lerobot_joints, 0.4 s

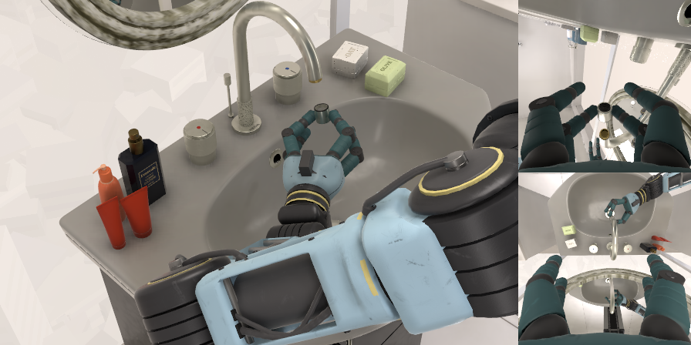R joints 132 2 -126 42 -39 103 121, 546 -87 445, 0 0 -100, 0 100 0, 112, tips 19 -66 131, 19 66 131, -19 66 131, -19 -66 131. L joints 53 33 -107 90 -104 -42 80, 467 -54 92, 52 -85 10, 85 50 -18, 52, tips 19 34 131, 19 -34 131, -19 -16 129, -19 16 129. Torso joints 780. Camera -56 569 792, 53 -49 -70, -71 -70 -5
{"right_j1.pos": 132.2, "right_j2.pos": 2.2, "right_j3.pos": -126.3, "right_j4.pos": 42.0, "right_j5.pos": -38.9, "right_j6.pos": 102.6, "right_j7.pos": 121.5, "right_grip.pos": 100, "right_thumb_x.pos": 18.6, "right_thumb_y.pos": -65.8, "right_thumb_z.pos": 131.2, "right_index_x.pos": 18.6, "right_index_y.pos": 65.7, "right_index_z.pos": 131.2, "right_middle_x.pos": -18.6, "right_middle_y.pos": 65.7, "right_middle_z.pos": 131.2, "right_ring_x.pos": -18.6, "right_ring_y.pos": -65.7, "right_ring_z.pos": 131.2, "left_j1.pos": 52.7, "left_j2.pos": 32.5, "left_j3.pos": -107.4, "left_j4.pos": 89.7, "left_j5.pos": -103.9, "left_j6.pos": -42.0, "left_j7.pos": 80.5, "left_grip.pos": 46, "left_thumb_x.pos": 18.6, "left_thumb_y.pos": 34.0, "left_thumb_z.pos": 131.2, "left_index_x.pos": 18.6, "left_index_y.pos": -34.0, "left_index_z.pos": 131.2, "left_middle_x.pos": -18.6, "left_middle_y.pos": -16.0, "left_middle_z.pos": 129.2, "left_ring_x.pos": -18.6, "left_ring_y.pos": 16.4, "left_ring_z.pos": 129.3, "t1.pos": 779.6}

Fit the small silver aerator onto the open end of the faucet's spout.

{"right_j1.pos": 132.2, "right_j2.pos": 2.2, "right_j3.pos": -126.3, "right_j4.pos": 42.0, "right_j5.pos": -38.9, "right_j6.pos": 102.6, "right_j7.pos": 121.5, "right_grip.pos": 100, "right_thumb_x.pos": 18.6, "right_thumb_y.pos": -65.8, "right_thumb_z.pos": 131.2, "right_index_x.pos": 18.6, "right_index_y.pos": 65.7, "right_index_z.pos": 131.2, "right_middle_x.pos": -18.6, "right_middle_y.pos": 65.7, "right_middle_z.pos": 131.2, "right_ring_x.pos": -18.6, "right_ring_y.pos": -65.7, "right_ring_z.pos": 131.2, "left_j1.pos": 53.7, "left_j2.pos": 34.2, "left_j3.pos": -106.4, "left_j4.pos": 92.7, "left_j5.pos": -102.5, "left_j6.pos": -40.2, "left_j7.pos": 79.2, "left_grip.pos": 47, "left_thumb_x.pos": 18.6, "left_thumb_y.pos": 34.2, "left_thumb_z.pos": 131.2, "left_index_x.pos": 18.6, "left_index_y.pos": -34.3, "left_index_z.pos": 131.2, "left_middle_x.pos": -18.6, "left_middle_y.pos": -3.8, "left_middle_z.pos": 124.6, "left_ring_x.pos": -18.6, "left_ring_y.pos": 3.9, "left_ring_z.pos": 124.6, "t1.pos": 779.7}
